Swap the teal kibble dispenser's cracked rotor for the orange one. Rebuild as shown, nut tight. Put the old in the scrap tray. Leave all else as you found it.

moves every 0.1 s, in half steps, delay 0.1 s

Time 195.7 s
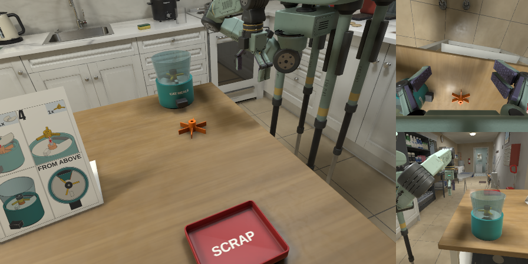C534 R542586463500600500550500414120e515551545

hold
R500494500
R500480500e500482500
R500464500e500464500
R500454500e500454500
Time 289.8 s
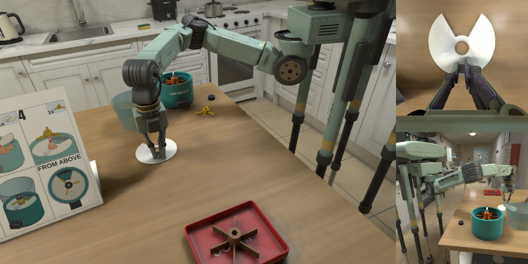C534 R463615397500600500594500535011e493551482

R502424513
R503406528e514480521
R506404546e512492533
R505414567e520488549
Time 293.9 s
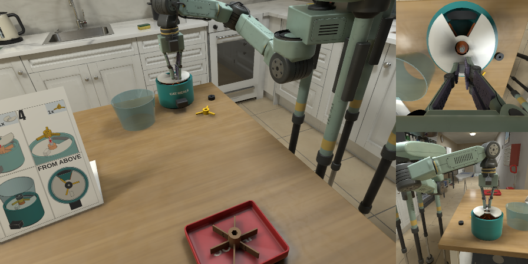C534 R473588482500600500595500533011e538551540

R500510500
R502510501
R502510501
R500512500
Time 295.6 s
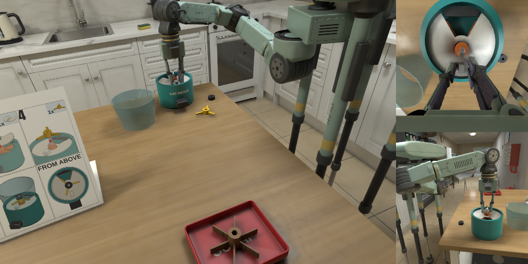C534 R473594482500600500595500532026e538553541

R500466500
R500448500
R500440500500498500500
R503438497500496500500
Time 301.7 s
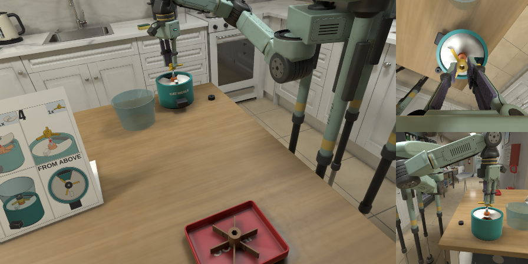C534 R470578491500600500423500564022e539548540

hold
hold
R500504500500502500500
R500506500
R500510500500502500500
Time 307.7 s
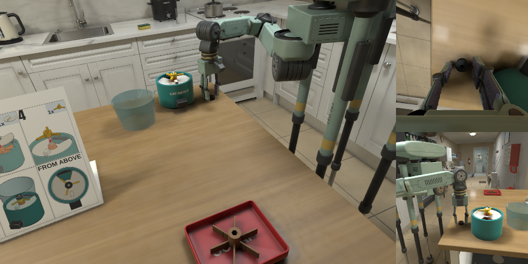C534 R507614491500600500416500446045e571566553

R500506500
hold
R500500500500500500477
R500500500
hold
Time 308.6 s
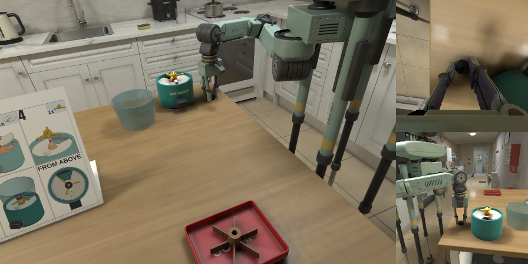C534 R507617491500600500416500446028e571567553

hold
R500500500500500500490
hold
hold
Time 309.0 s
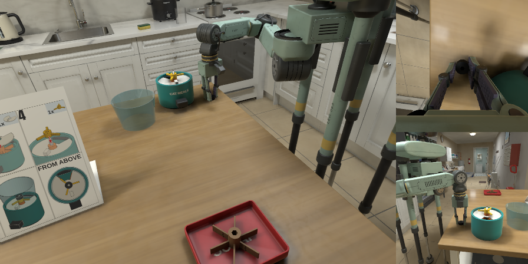C534 R507617491500600500416500446027e571567553

hold
hold
R500490500
R500476500500496500500
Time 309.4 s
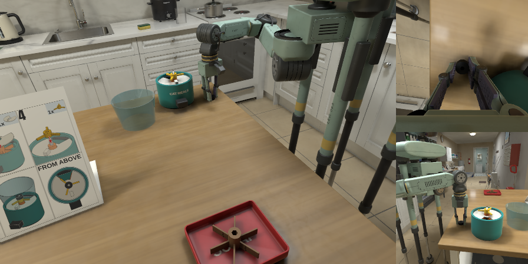C534 R507616491500600500416500446027e571567553

R498454499500482500500
R496434501500466500500e499458491
R489416501500452500500e496444488
R480406502500444500500e489434482
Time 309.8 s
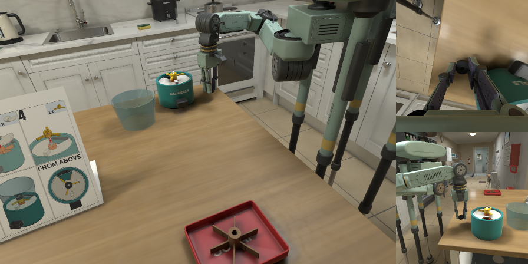C534 R507606491500600500426500433027e571562552

R466404499500438500500e473440480
R454410500501436498500e452454480
R439424501501438498500e432476482
R423438502500438500500e436468477
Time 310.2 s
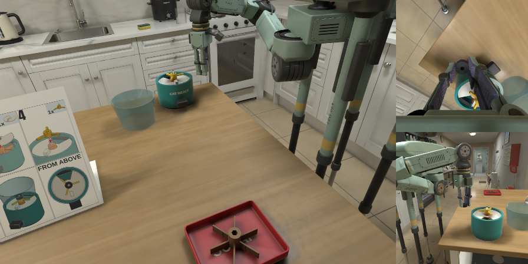C534 R499586491500600500462500407027e566551549

R409460502502436501500e425472471
R403480500501438503500e420496476
R410500500501444503500e420516480
R420510501501454503500
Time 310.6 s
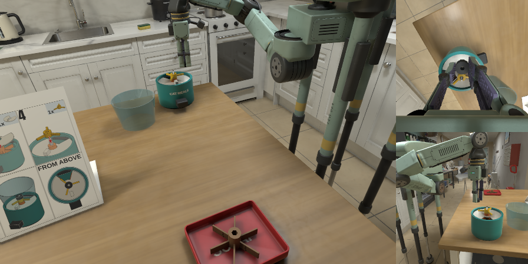C534 R481578491501600499506499400027e550547544

R442512502501472503500
R466510501
R485508501
R494504500500500500500
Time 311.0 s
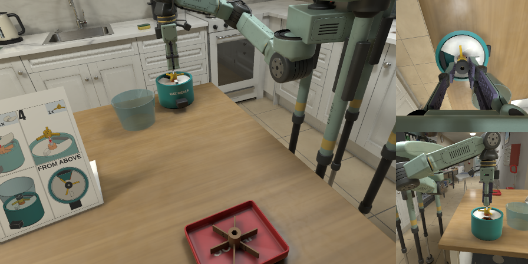C534 R470580491500600500523500403027e540550541

hold
R500500500
hold
R502504501
R500506500
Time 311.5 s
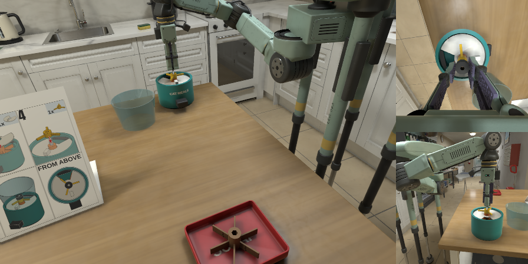C534 R470581491500600500523500403027e539550541

R500510500
R500510500
R500512500
R500510500
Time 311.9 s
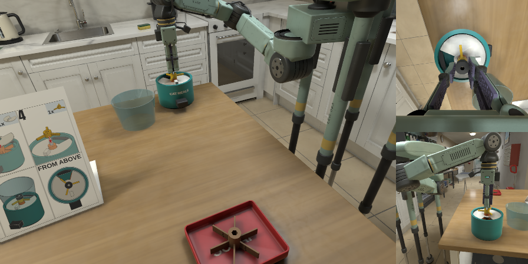C534 R470582491500600500523500403027e539551541

R500510500
R500508500
hold
R500504500
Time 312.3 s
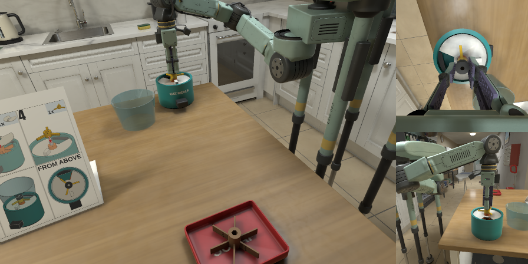C534 R470584491500600500523500403027e539552541

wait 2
R500504500500544500500
R500504500500590500500
R500504500500612500500e524454491
R500504500500612500500
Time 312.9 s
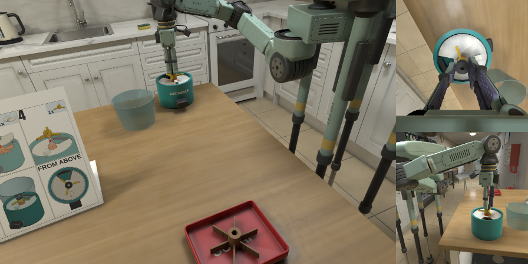C534 R470584491500600500492500400027e541549541

R500504500500614500500
R500504500500616500500e510482495
R500504500500614500500e503496499
R500504500500612500500e499504502
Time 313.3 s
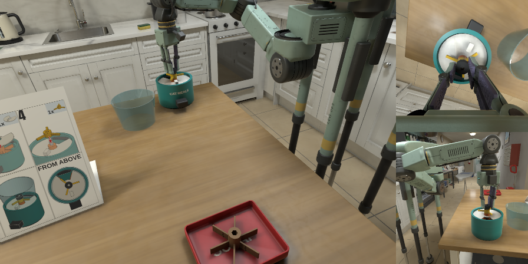C534 R470584491500600500422500437027e544541539

R500502500500614500500e503496499
R500502500500614500500e500498500
R500502500500614500500e497504501
R500502500500614500500e500500500
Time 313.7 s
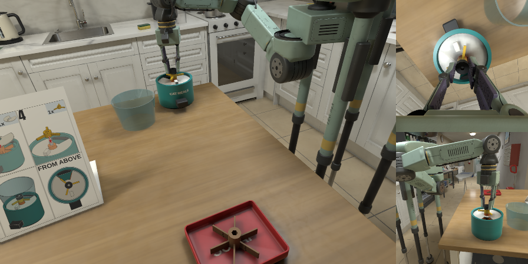C534 R470584491500600500400500504027e545541539

R500502500500612500500e497506501
R500502500500612500500e501496498
R500502500500612500500e500500500
R500502500500612500500e500498500
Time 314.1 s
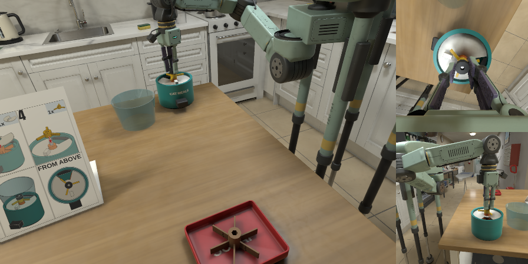C534 R470584491500600500443500582027e544541539

R500502500500610500500e497504501
R500502500500614500500e503496499
R500502500500612500500e501498498
R500502500500614500500e498502499
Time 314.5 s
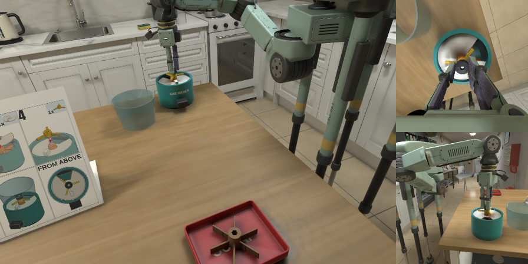C534 R470584491500600500521500598027e544541539

R500502500500612500500e498500499
R500502500500614500500e497506503
R500502500500612500500e501496498
R500502500500612500500e500500500
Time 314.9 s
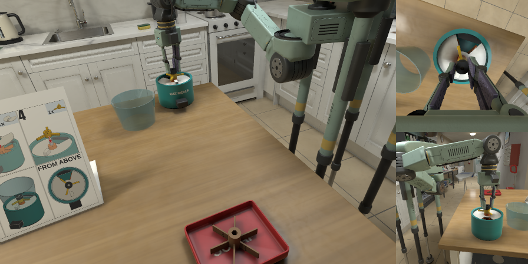C534 R470584491500600500586500551027e544541539

R500502500500612500500e505492497
R500502500500606500500e506488496
R500502500500566500500
R500502500500526500500
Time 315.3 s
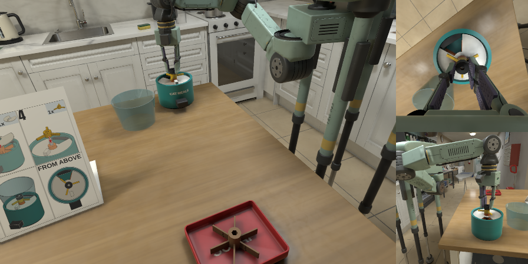C534 R470584491500600500597500474027e545540538

hold
hold
R500502500500498500510
hold
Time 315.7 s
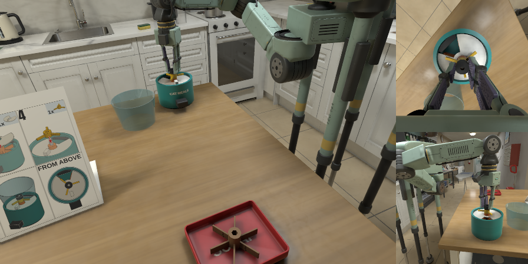C534 R470584491500600500593500463027e545539538

hold
R500498500500500500500
R500498500500492500500
R498500499500454500500e489524509
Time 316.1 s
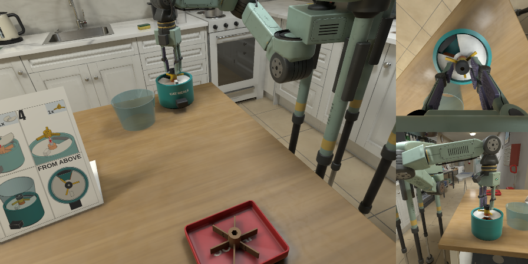C534 R470585491500600500593500463037e545539538

R499500497500412500500
R499500497500388500500
R501500498500384500500
R501500498500384500500
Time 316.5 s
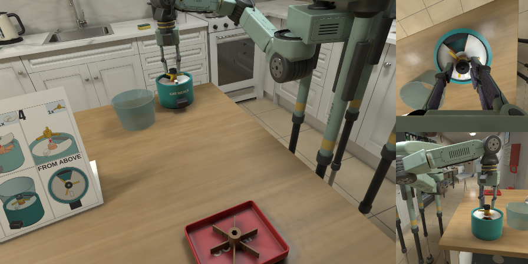C534 R470585491500600500599500514037e542545540

R500502500500386500500e492518504
R502500501500386500500e497506501
R502500501500386500500e503496499
R501500498500386500500e500502500
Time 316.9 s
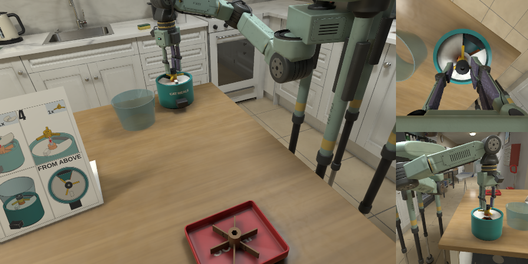C534 R470585491500600500555500584037e540550541

R500500500500384500500e500500500
R500500500500386500500e499502502
R502500501500384500500e502498501
R502500501500386500500e504494499
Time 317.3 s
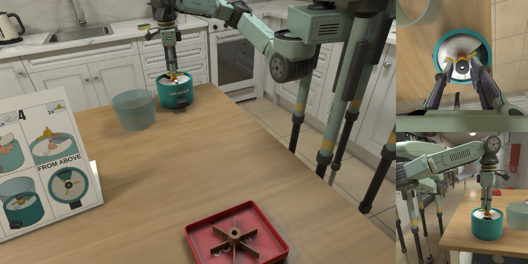C534 R470584491500600500475500597037e540550541

R502500501500384500500e503496499
R502500501500384500500e503496499
R500500500500386500500e500500500
R499500502500386500500e500498500
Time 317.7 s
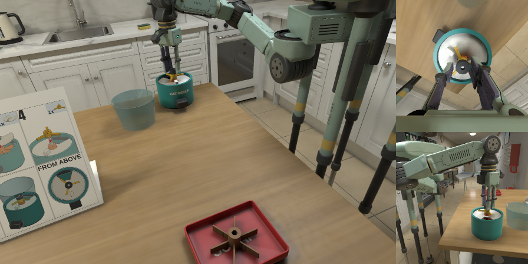C534 R470585491500600500411500547037e541550541

R499500502500384500500e497504501
R499500502500386500500e500500500
R500500500500384500500e498502499
R500500500500386500500e501496498
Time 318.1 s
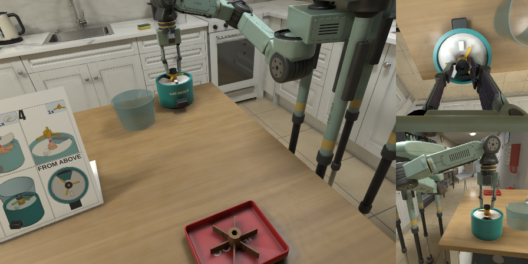C534 R470585491500600500406500466037e541550541

R500500500500388500500e498502499
R499500502500384500500e498500499
R497500501500394500500e498500499
R500500500500432500500
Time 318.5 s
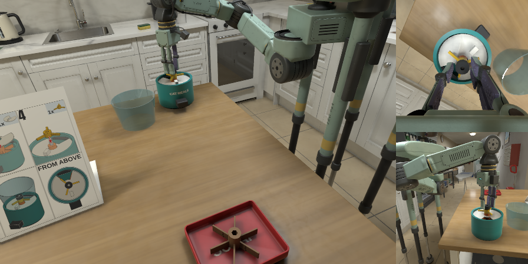C534 R470584491500600500463500407037e541550541

R500500500
hold
R500500500500500500484
hold
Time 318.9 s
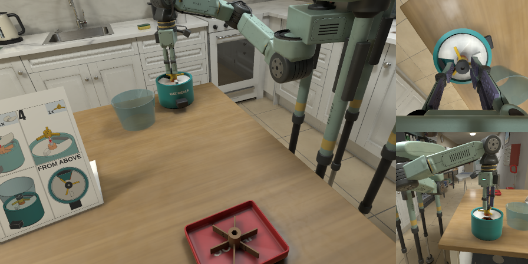C534 R470584491500600500492500400037e540550541

hold
hold
hold
hold
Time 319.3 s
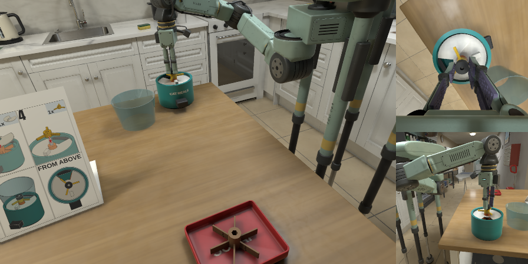C534 R470585491500600499492499400028e540551541

hold
R499500502502500501490
R499500502502508501500
R499500502500548500500
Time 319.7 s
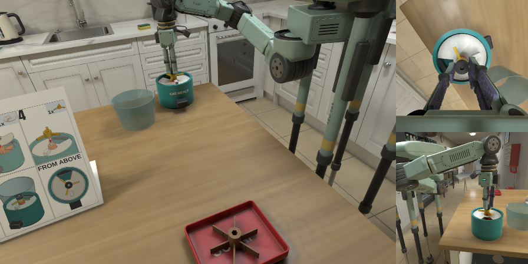C534 R470585491500600500492500400028e540550541

R501500503500590500500
R501500503502612501500e523452489
R502500501501614498500
R502500501500618500500e511474491
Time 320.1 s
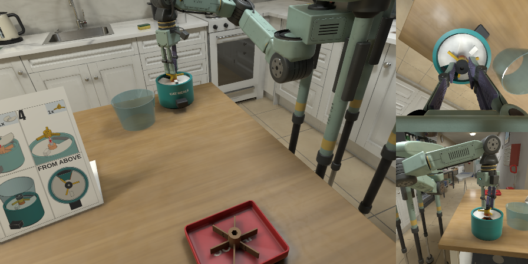C534 R470585491500600500444500417028e543545540

R502500501500616500500e503490497
R502500501501616498500e498498499
R502500501501614498500e497504501
R502500501501616498500e499498497
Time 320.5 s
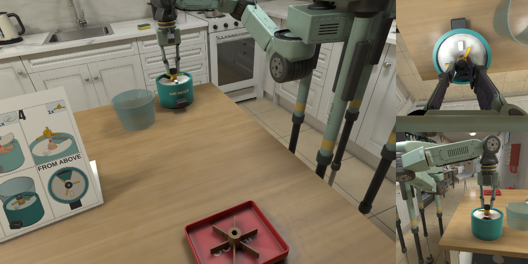C534 R470585491500600499401500487028e545541539

R503500499501616498500e499496497
R503500499501616498500e501494498
R501500498501614498500e496504501
R501500498500616500500e498502499
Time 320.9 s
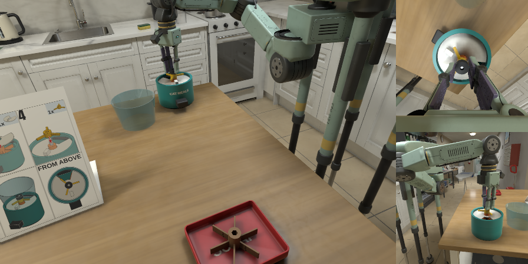C534 R470585491500600500424500565028e545541539

R501500498500616500500e498502499
R501500498500614500500e497504501
R501500498498616499500e500500500
R501500498500614500500e500500500
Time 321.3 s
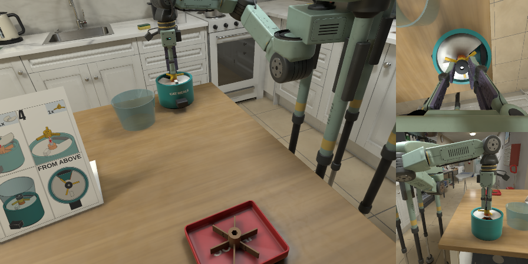C534 R470585491500600500497500600028e544542539

R499500497500614500500e501496498
R498500499500614500500e497504501
R498500499500616500500e500500500
R498502499500616500500e499504502
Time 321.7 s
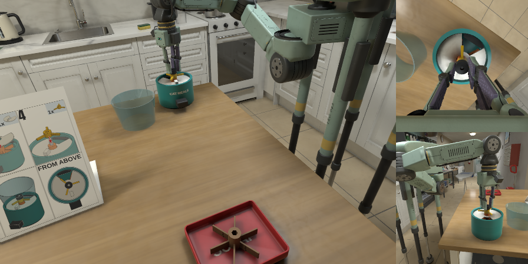C534 R470585491500600500572500570028e544541539

R498502499500616500500e503496499
R498502499499616502500e502498501
R498502499499608502500
R498502499500570500500e506488496
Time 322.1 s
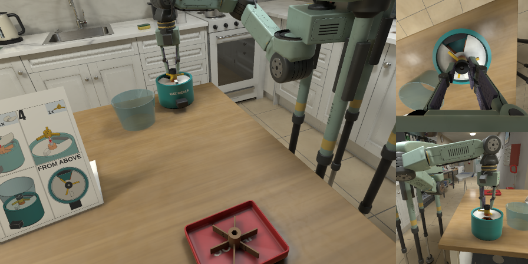C534 R470585491500600500600500504028e544541539

R498502499500526500500
hold
hold
R498502499499500502510
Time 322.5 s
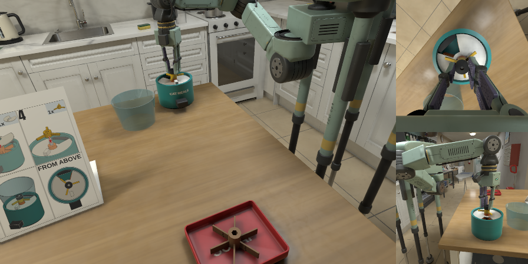C534 R470585491500600500593500463028e545539538

hold
hold
hold
R500498500500492500500
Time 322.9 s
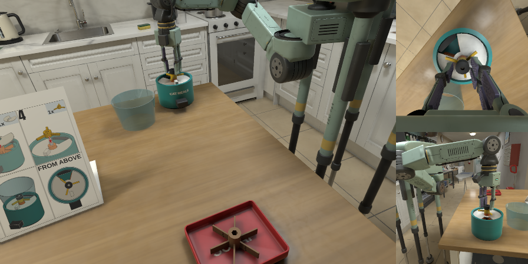C534 R469585491500600500593500463038e545539538

R500498500500454500500
R500500500500412500500
R500502500500388500500
R500500500500386500500
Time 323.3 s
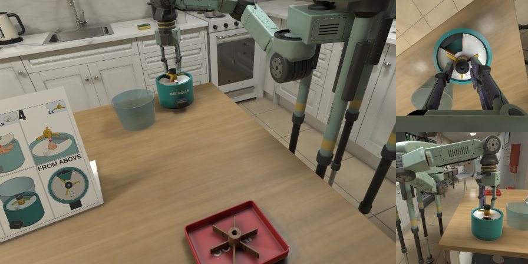C534 R470585491500600500600500495038e544543539

R501500498502386501500
R501500498502384501500e489520503
R501500498500386500500e491512501
R502500501501386498500e500498500
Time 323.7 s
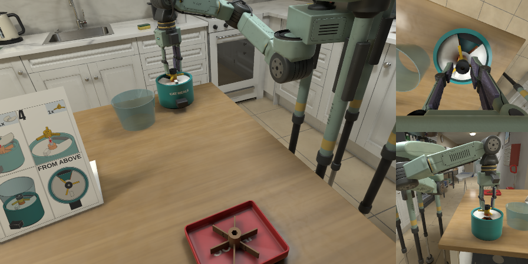C534 R470585491499600500571500570038e540550541

R500500500500384500500e501496498
R500500500500386500500e504494499
R502500501500386500500e500500500
R502500501500386500500e502498501
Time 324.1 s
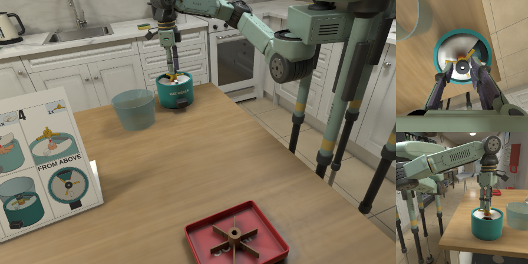C534 R470585491500600500506500600038e540550541

R502500501500384500500e499506502
R500500500500384500500e502498501
R500502500500386500500e500502500
R502500501500384500500e503496499
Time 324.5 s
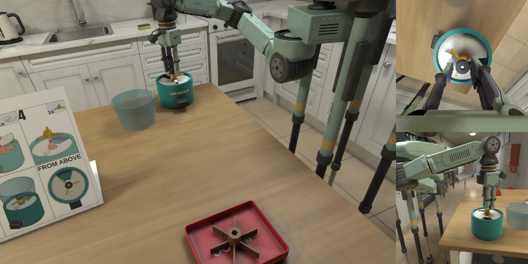C534 R470585491500600500423500564038e540550541

R502500501500388500500e498502499
R499498502500388500500e500498500
R499500502500384500500e496506501
R499500502500384500500e500498500
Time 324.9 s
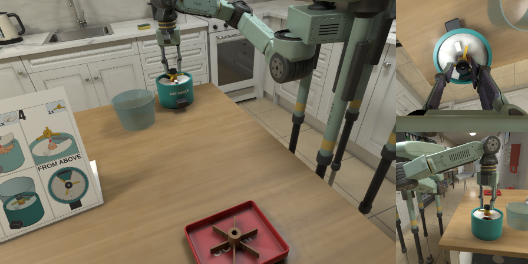C534 R470585491500600500401500487038e541550541

R500500500500384500500e498500499
R500500500500384500500e501496498
R498500499500386500500e496502499
R497500501500392500500e501494498
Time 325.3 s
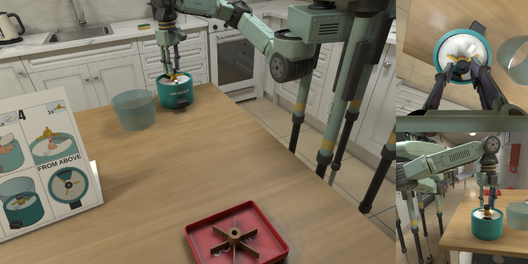C534 R470585491500600500443500418038e541550541

R500500500500432500500
hold
R500500500
R500500500500500500483
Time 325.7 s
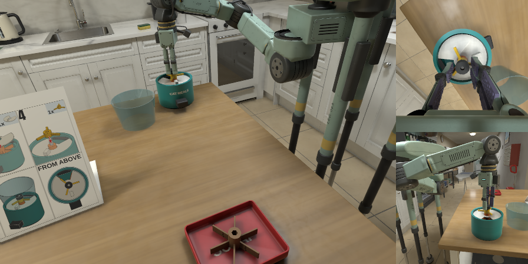C534 R470585491500600500492500400038e541550541

R500500500
hold
hold
hold
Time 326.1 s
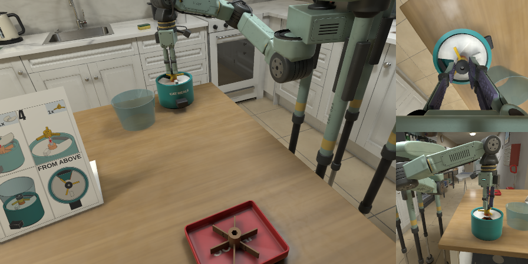C534 R470585491500600500492500400029e541550541

hold
hold
R499500502500500500490
R499500502500508500500
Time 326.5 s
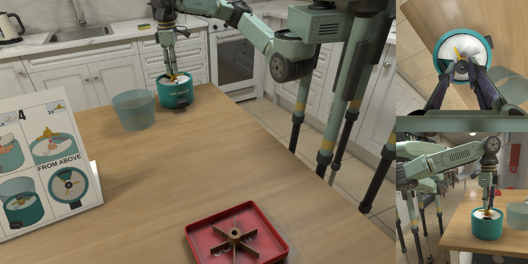C534 R470585491500600500492500400027e541550541

R500500500500546500500
R500500500500588500500e518462491
R500500500502610501500
R500500500500616500500
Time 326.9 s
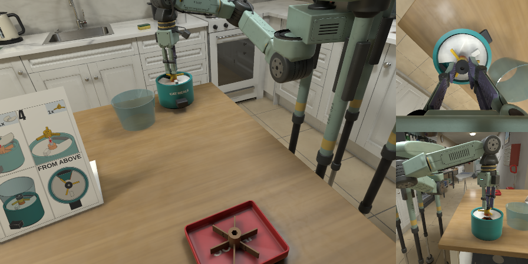C534 R470585491500600500461500408027e542546540

R500500500500616500500e508482494
R500500500500614500500e497504501
R500500500500616500500e500500500
R500502500500614500500e501496498
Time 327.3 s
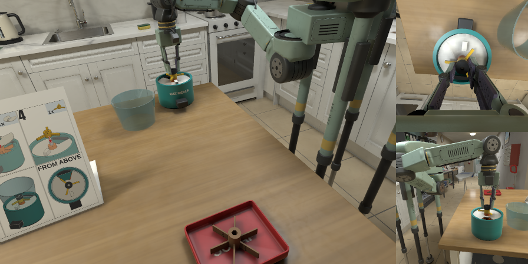C534 R470585491500600499406500467027e545542539

R500502500500614500500e501496498
R500502500501614498500e497502501
R500502500500616500500e498500499
R500502500500614500500e498502499
